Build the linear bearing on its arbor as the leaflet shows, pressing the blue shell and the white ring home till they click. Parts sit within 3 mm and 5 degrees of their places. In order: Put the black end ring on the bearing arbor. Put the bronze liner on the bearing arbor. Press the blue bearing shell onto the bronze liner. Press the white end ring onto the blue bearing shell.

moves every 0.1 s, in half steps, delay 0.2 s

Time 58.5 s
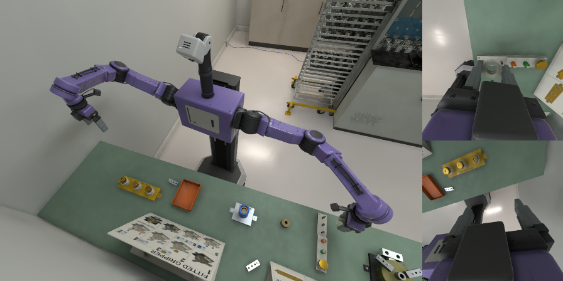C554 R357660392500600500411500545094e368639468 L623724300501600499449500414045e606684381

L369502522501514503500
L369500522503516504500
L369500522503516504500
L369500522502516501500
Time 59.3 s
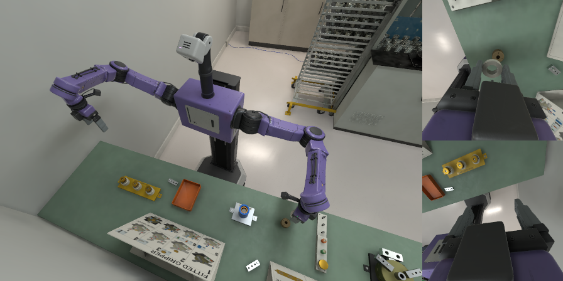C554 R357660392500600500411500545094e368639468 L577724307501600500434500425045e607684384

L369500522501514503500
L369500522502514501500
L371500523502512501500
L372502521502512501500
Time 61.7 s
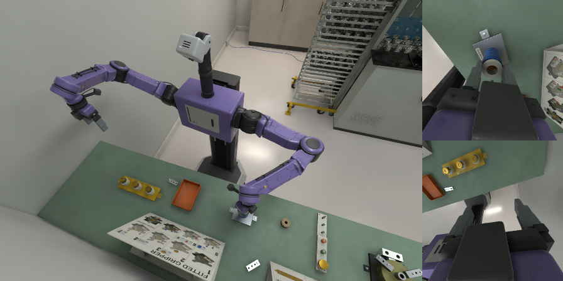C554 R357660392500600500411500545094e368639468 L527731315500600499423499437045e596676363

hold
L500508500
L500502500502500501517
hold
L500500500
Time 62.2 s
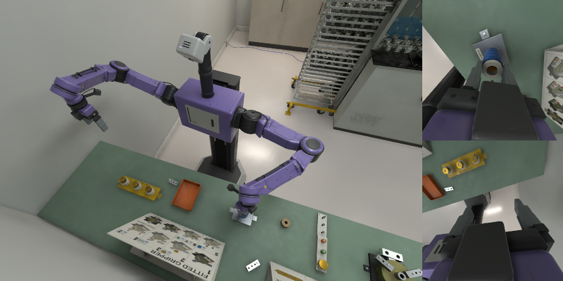C554 R357660392500600500411500545094e368639468 L527732315500600500423500437050e596676363

hold
L500494500
L500482500
L500464500
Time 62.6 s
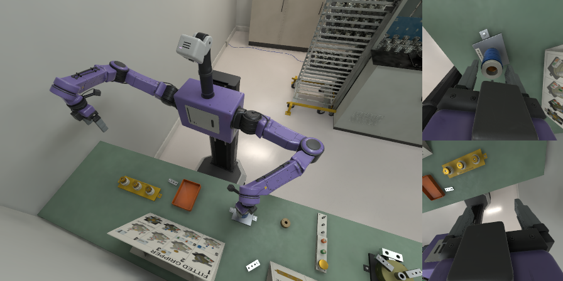C554 R357660392500600500411500545094e368639468 L527732315499600500423500437062e597676363

L500438500
L501418503
L502406505
L501406510
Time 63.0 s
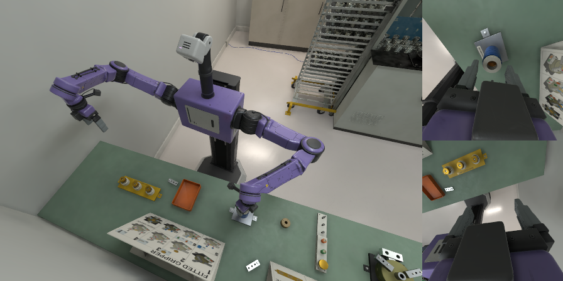C554 R357660392500600500411500545094e368639468 L527722315499600500423499437062e596675363

L502426517501500498500
L502450522
L502476517
hold
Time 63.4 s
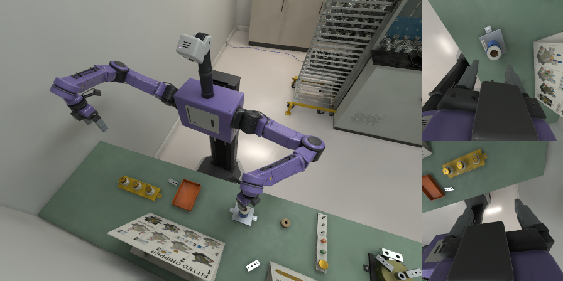C554 R357660392500600500411500545094e368639468 L528708318500600500423500437062e596673363

hold
hold
hold
hold
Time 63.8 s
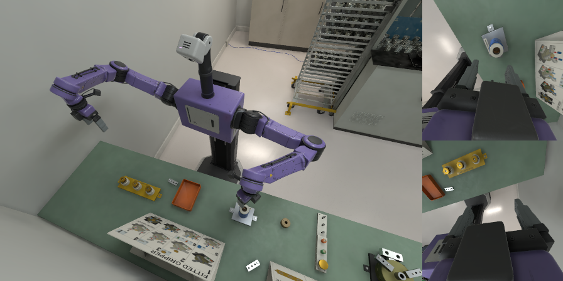C554 R357660392500600500411500545094e368639468 L528707319500600500423500437062e596672363

hold
hold
hold
hold
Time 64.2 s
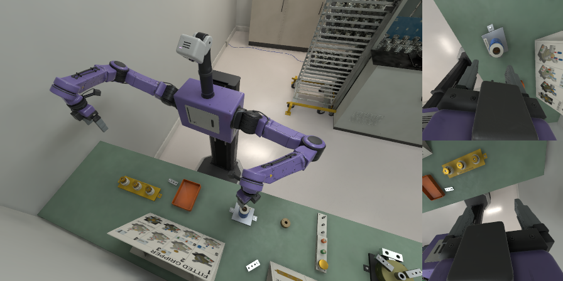C554 R357660392500600500411500545094e368639468 L528707319500600500423500437062e596672363

hold
hold
hold
hold
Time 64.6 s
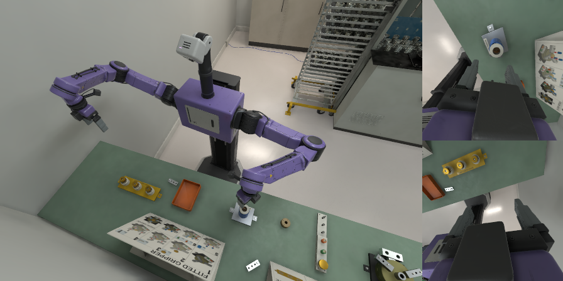C554 R357660392500600500411500545094e368639468 L528707319500600500423500437062e596672363

done
